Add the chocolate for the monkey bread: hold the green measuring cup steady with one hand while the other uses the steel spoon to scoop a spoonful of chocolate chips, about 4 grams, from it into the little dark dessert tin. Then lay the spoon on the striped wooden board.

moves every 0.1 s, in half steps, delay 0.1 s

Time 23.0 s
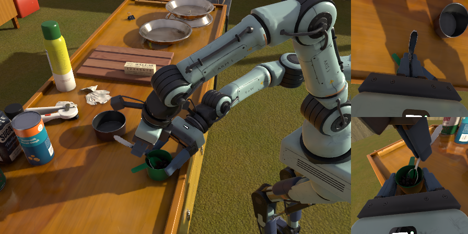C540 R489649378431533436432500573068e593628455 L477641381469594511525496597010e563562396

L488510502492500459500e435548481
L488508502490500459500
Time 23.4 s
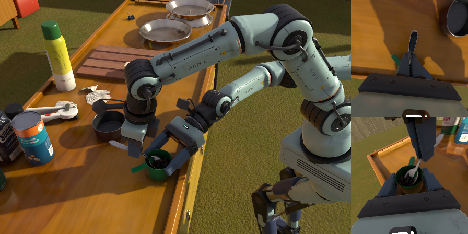C540 R489649378431533436432500573068e593628455 L475643381493600506524496597010e553570394

L485498506491504469500
L485498508492508471500
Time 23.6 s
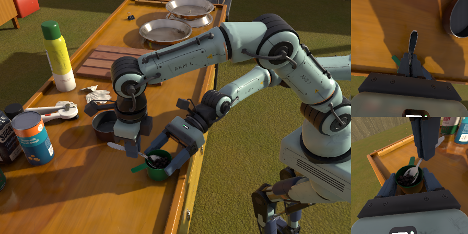C540 R489649378431533436432500573068e593628455 L474642382500600504524496597010e547575393

L485500510492512473500
L490502516492518473500
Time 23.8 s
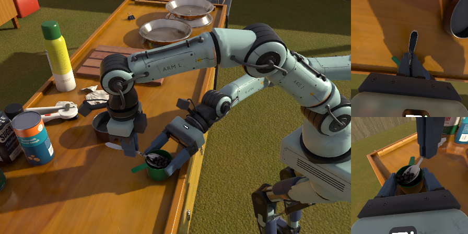C540 R489649378431533436432500573068e593628455 L473642382509600502527496596010e542581394

L495504519492524475500
L499504522491530477500
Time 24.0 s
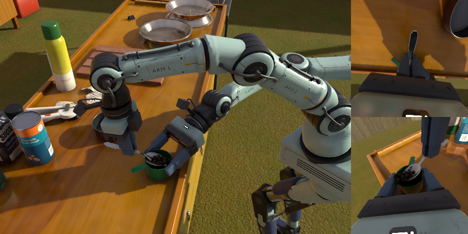C540 R489649377431533436432500573068e593628455 L472643383514599499531496595010e538586395

L503504524491534479500
L506502525491536481500
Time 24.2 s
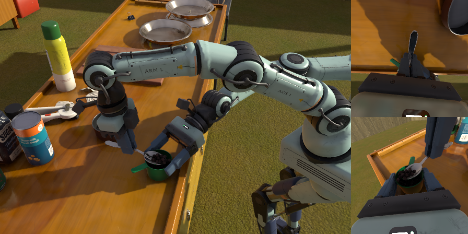C540 R489649378431533436432500573068e593628455 L472643386521598494541496591010e535591397

L509502523491538481500
L511502521491536483500
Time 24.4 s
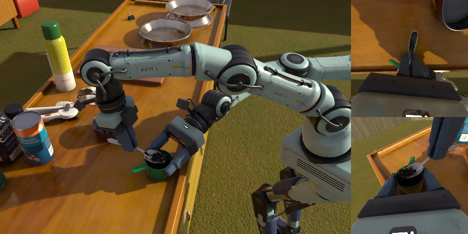C540 R489649378431533436432500573068e593628455 L473643387524597491548496588010e533593399

L511502519492534485500
L508502515494526489500
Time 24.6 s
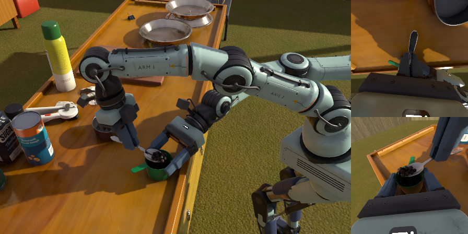C540 R489649378431533436432500573068e593628455 L474643389527595486556496583010e532594401

L508500511495520491500
hold
